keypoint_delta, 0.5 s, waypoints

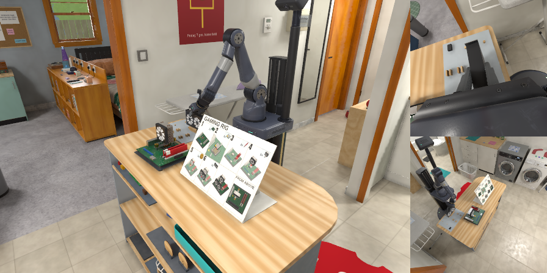R -87 549 1546, -43 70 56, 79 0 61, 30. Base. Camera 666, -1 42 91, 100 2 0

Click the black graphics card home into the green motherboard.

R517451512491503466436506438 B500500501
